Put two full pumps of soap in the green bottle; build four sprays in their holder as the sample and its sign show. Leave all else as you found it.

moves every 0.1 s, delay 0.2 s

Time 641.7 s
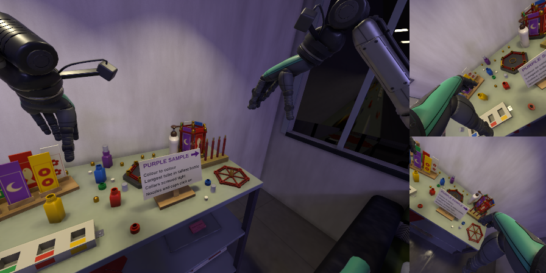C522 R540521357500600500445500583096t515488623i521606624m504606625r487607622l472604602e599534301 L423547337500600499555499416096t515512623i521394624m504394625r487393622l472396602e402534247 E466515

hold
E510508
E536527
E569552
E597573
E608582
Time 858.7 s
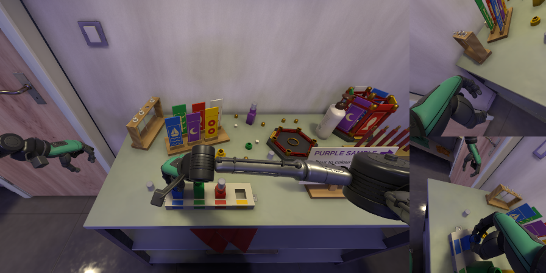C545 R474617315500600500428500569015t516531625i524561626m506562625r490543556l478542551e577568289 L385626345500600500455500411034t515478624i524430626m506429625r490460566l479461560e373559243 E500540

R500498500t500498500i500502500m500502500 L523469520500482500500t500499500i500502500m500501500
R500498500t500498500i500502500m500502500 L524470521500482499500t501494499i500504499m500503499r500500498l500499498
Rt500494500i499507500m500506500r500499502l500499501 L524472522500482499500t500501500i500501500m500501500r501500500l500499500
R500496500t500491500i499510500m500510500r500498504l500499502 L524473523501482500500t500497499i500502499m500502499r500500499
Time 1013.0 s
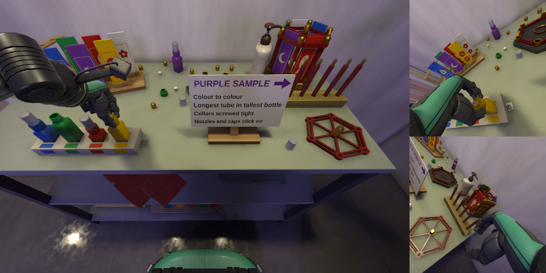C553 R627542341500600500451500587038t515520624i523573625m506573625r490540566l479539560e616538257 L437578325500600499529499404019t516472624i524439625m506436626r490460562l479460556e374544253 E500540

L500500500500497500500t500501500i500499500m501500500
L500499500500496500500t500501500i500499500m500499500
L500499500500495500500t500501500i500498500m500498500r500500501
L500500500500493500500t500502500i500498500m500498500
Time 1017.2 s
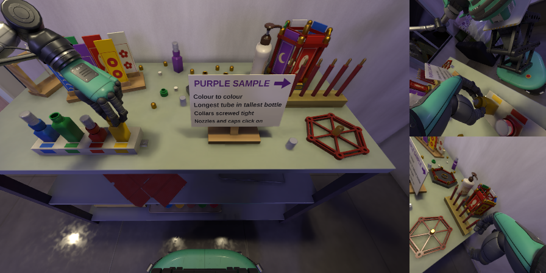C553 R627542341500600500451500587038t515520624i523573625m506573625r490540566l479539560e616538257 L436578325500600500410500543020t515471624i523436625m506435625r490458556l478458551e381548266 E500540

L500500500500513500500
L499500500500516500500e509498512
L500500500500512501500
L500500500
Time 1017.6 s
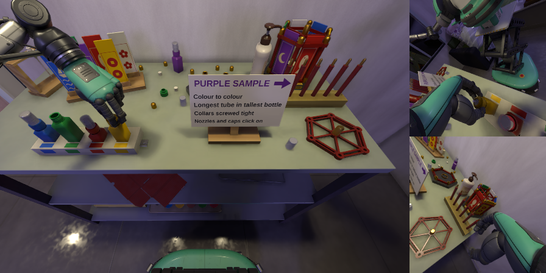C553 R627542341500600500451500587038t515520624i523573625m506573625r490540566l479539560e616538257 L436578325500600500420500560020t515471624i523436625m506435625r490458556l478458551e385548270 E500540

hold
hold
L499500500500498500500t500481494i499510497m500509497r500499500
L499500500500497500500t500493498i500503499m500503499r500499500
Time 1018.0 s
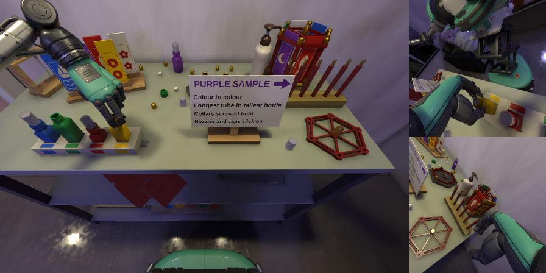C553 R627542341500600500451500587038t515520624i523573625m506573625r490540566l479539560e616538257 L436578325500600500423500563021t515471624i523436625m506435625r490458556l478458551e386548271 E500540

L500500500500496500500t500501500i500499500m500499500r500501500
L500500500500495500500t500501500m500499500r500501500
L500500500500486500500t500502500i499498500m500498500
L500500500500475500500t500502500i500498500m500498500
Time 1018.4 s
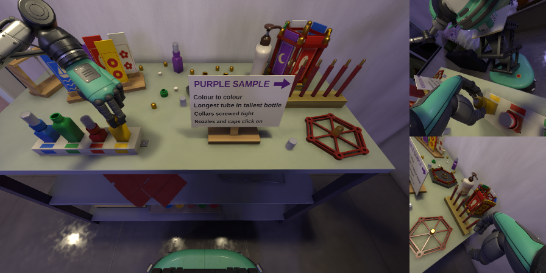C553 R627542341500600500451500587038t515520624i523573625m506573625r490540566l479539560e616538257 L436578325500600500420500559024t515473624i524435625m506433625r490458556l478458551e385548270 E500540

L499500499500464500500t500506500i500494500m500494500r500500501l500501501
L499499499501457500500t500505500r500502503
L499499499501455499500m500497500r500501506l501502505e477485462
L500499499501455499500t500501500m501500500l501501504
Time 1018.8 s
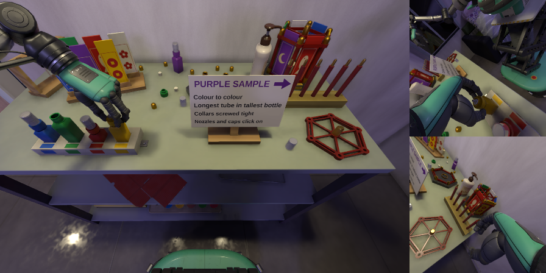C553 R627542341500600500451500587038t515520624i523573625m506573625r490540566l479539560e616538257 L436578325499600499402499522032t515476624i524430625m506429625r490458557l478459551e380547263 E500540

L500499500500454499500r500500503l501502504
L501499500500454499500r500500502l500500504
L500500499501454499500r500500502l500500504
L501499499501456499500r500500502
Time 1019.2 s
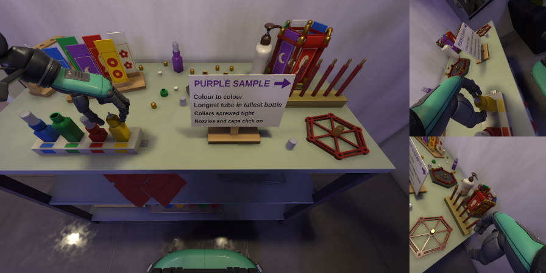C553 R627542341500600500451500587038t515520624i523573625m506573625r490540566l479539560e616538257 L436578325499600499414499448036t515479624i524428625m507428625r490460562l479461557e370539245 E500540

L501499499500463499500r500500502
L500499500500472499500r500500502
L500500501500484500500
L500500500500494500500
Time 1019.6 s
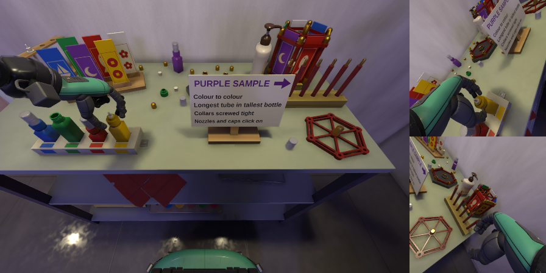C553 R627542341500600500451500587038t515520624i523573625m506573625r490540566l479539560e616538257 L436578325500600500454500411036t515479624i524428625m507428625r490460565l478461560e368536240 E500540

hold
hold
L502499500t500497500i500503500m500503500
Lt500495500i500505500m500505500
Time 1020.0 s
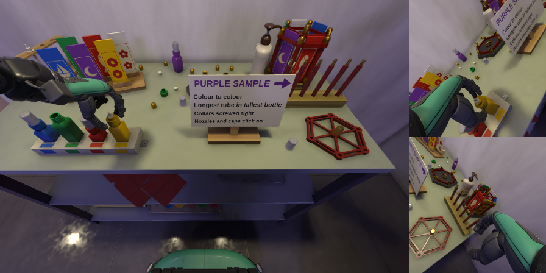C553 R627542341500600500451500587038t515520624i523573625m506573625r490540566l479539560e616538257 L436578325500600500459500409036t515479624i524428625m507428625r490460566l478461560e369536240 E500540

L502499500t500495500i500505500m500505500
L501500500t500496500i500505500m500505500
Lt500496500i500505500m500505500
Lt500501500i500505500m500505500
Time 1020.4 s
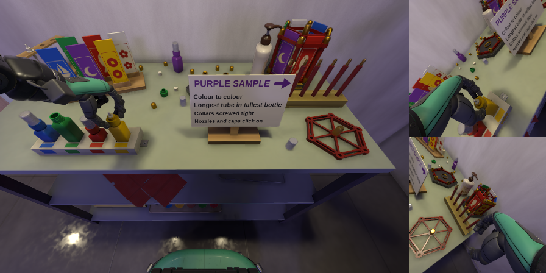C553 R627542341500600500451500587038t515520624i523573625m506573625r490540566l479539560e616538257 L437578325500600500458500409026t515474624i524433625m507433625r490460566l478461560e369537240 E500540

Lt501495499i500502499m500502499
Lt502484496i499506498m499505497r500500498l501500498
Lt503473492i498509497m499509496r500500497
L500500500500505500500t503473490i498512496m499511495l501500497
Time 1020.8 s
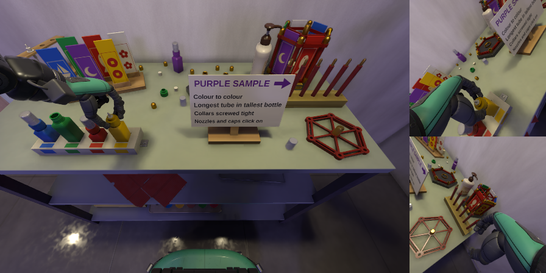C553 R627542341500600500451500587038t515520624i523573625m506573625r490540566l479539560e616538257 L437578325500600500458500409023t515473624i524436625m506436625r490460565l479461559e369537241 E500540

L500499500500513500500t502474491i498514496m500513495r500500497
L500500500500519500500r500500497l501500497
L500500500500521500500
L500500500500521500500r500500497l500500498
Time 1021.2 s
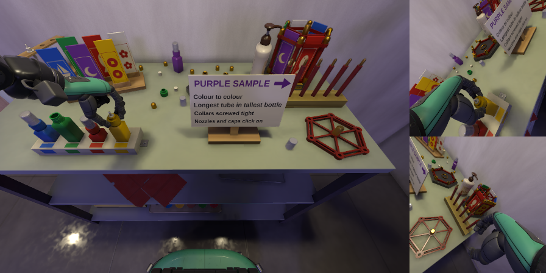C553 R627542341500600500451500587038t515520624i523573625m506573625r490540566l479539560e616538257 L437578325500600500444500417020t516471624i524436625m506436625r490460562l479461556e369537240 E500540

L500500500500521500500l500500498
L500500500500521500500
L500500500500521500500t499474490i498514495r500499498l500499498
L500500499500518500500
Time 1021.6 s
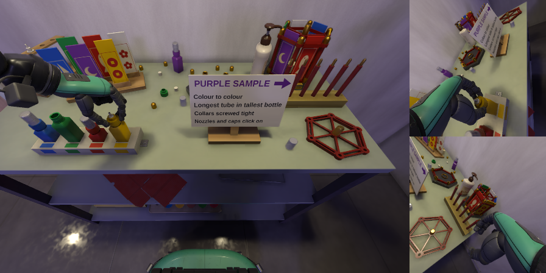C553 R627542341500600500451500587038t515520624i523573625m506573625r490540566l479539560e616538257 L437578325500600500421500438020t518472624i524436626m506437625r490460559l479461553e370538243 E500540

L501500499500513500500
L501500499500509501500t495474490m500510496r500499499l500499499e502500506
L500499499500500500500
hold
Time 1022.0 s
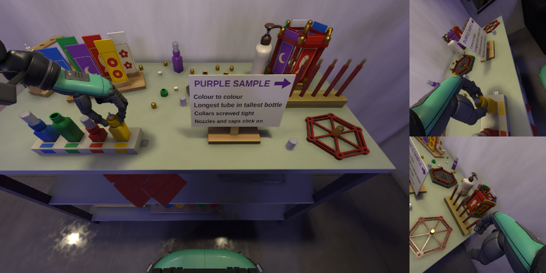C553 R627542341500600500451500587038t515520624i523573625m506573625r490540566l479539560e616538257 L437578325500600500411500455020t520471624i524435625m506437625r490459557l479459552e371540246 E500540

Lt493474490r499499499l500499499
hold
hold
L501500500500502500500
L501500500500508500500
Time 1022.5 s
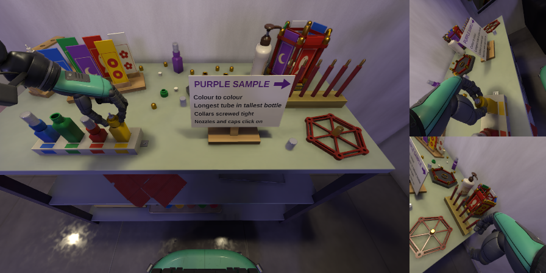C553 R627542341500600500451500587038t515520624i523573625m506573625r490540566l479539560e616538257 L437578325500600500412500452020t519471624i524435625m506437625r490458556l478458551e370539245 E500540

L501500499500513500500t493474490r500499500
L501500500500515500500
L501500500500515500500
L501500499500510500500t491474490
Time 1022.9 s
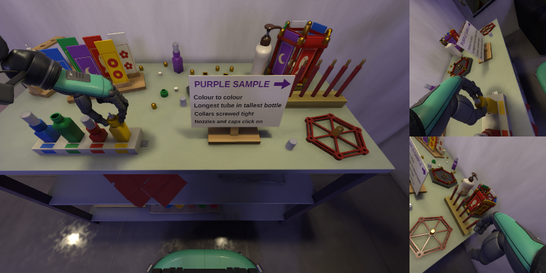C553 R627542341500600500451500587038t515520624i523573625m506573625r490540566l479539560e616538257 L437578325501600500407501463020t519471624i524435625m506437625r490457556l478458551e371541248 E500540

hold
hold
L501499499t494481494i499511497m500507497
Lt497493498i500504499m500503499
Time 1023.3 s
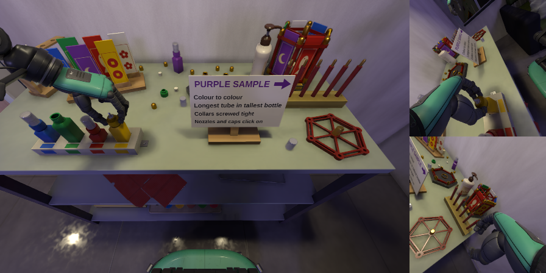C553 R627542341500600500451500587038t515520624i523573625m506573625r490540566l479539560e616538257 L437578325501600500404501473020t520471624i524435625m506438625r490457556l478458551e372542249 E500540

L501498499t500501500i500499500m500499500
Li500499500m500498500
L501498499t499502500i500498500m500497500
L500496500t499502500i500498500m500497500
L500486500t498505500i500494500m500494500r500501501l500501501
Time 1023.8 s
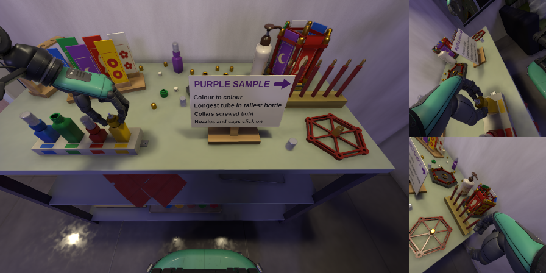C553 R627542341500600500451500587038t515520624i523573625m506573625r490540566l479539560e616538257 L437578325501600500404501473025t521474625i524433626m505435625r490457556l478458551e372542250 E500540

L500476500t497506500i500494500m501492500r500500503
L500467500500499500500t496505500r500501504l501502505
L501464503500496500500t497502500r500503505l501501503
L507477514500491500500t498500500r500502506l501501506
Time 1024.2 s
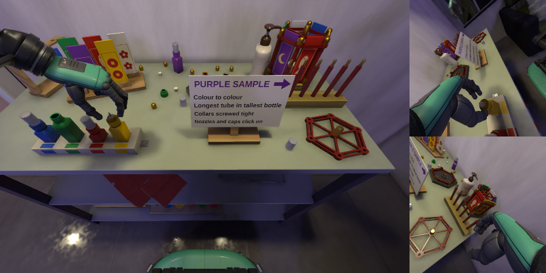C553 R627542341500600500451500587038t515520624i523573625m506573625r490540566l479539560e616538257 L437569325501600500404501473037t518480625i524427626m506427625r490458559l478459553e372541251 E500540

L513495527499485500500
L517509535499482500500t499500500r500499503l500501504
L518515538500482500500r500500502l500500502
L518518538501482500500l500500501
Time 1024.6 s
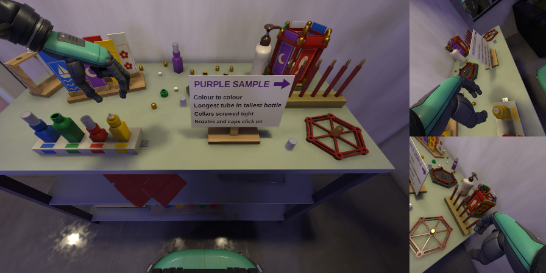C553 R627542341500600500451500587038t515520624i523573625m506573625r490540566l479539560e616538257 L442564335500600499411500455038t516480625i524427626m506426625r490460565l479461558e377543260 E500540

L518518538501482500500
L518518538501482501500
L519518539501482501500
L519518539501482500500
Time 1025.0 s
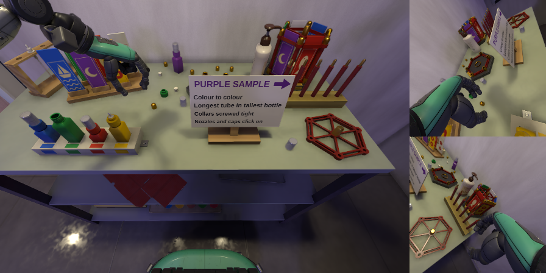C553 R627542341500600500451500587038t515520624i523573625m506573625r490540566l479539560e616538257 L450572351500600499425499434038t515480625i524427626m506426625r490460566l478461559e385547271 E500540

L518519538501482500500
L518519538501481500500
L518518538501481500500
L518518538501482500500
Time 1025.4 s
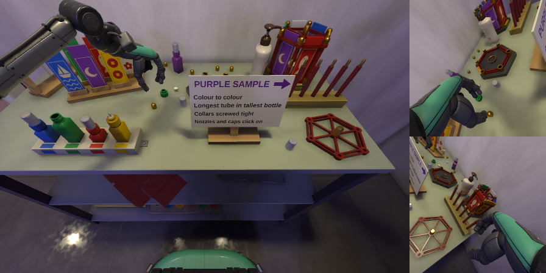C553 R627542341500600500451500587038t515520624i523573625m506573625r490540566l479539560e616538257 L458580367500600499446499416038t515480625i524427626m506426625r490460566l478461559e396549281 E500540

L518519538501482501500
L518519537501482501500
L517518535501483500500
L511519525501488500500
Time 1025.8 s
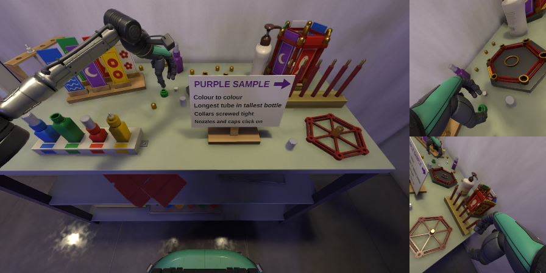C553 R627542341500600500451500587038t515520624i523573625m506573625r490540566l479539560e616538257 L465588383500600498470498405038t515480625i524427626m506426625r490460566l478461559e412550290 E500540

L506519513501494501500e516501505
L501513505
L499504501501499500500
hold
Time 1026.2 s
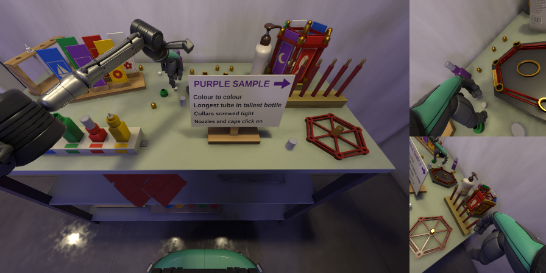C553 R627542341500600500451500587038t515520624i523573625m506573625r490540566l479539560e616538257 L469594390499600499481499402038t515480625i524427626m506426625r490460566l478461559e422550293 E500540

L500500500
hold
hold
L498507501501499500500t500497500i500504500m500503500
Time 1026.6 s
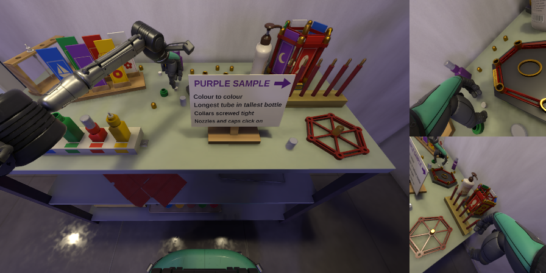C553 R627542341500600500451500587038t515520624i523573625m506573625r490540566l479539560e616538257 L469595390500600499481499402038t515480625i524427626m506426625r490460566l478461559e421550293 E500540

L497515502t500495500i500506500m500505500
L497517501t500495500i500506500
L499514500t500495500m500505500
L500508500t500494499i500504499m500503499
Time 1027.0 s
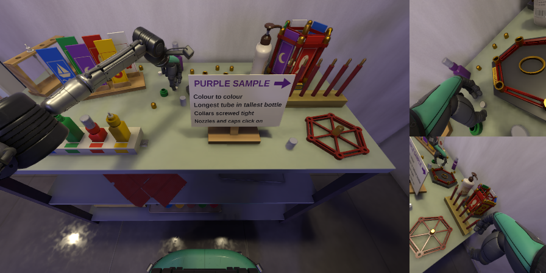C553 R627542341500600500451500587038t515520624i523573625m506573625r490540566l479539560e616538257 L468599391500600500482500402030t515476625i524432626m506430625r490460566l478461559e422552293 E500540

Lt499499500i500501500m500502500
Lt500495498i500503499m500502499
Lt500501500i500499500m500500501
Lt500499500i500502500m500502500
Lt500499501i500503501m500504501
Lm500505500
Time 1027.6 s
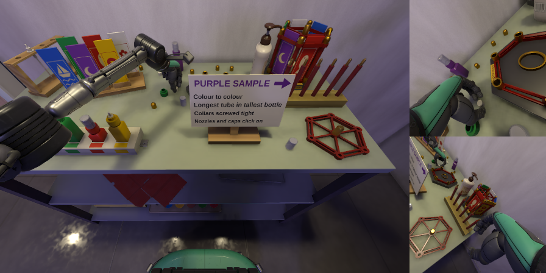C553 R627542341500600500451500587038t515520624i523573625m506573625r490540566l479539560e616538257 L468602391500600500482500402022t515471624i524435625m506434625r490460566l478461559e422553293 E500540

Lt500496500i500505500m500505500
Lt500496500i500506500m500505500
Lt500496500i500506500m500505500
Lt500496500i500506500m500505500
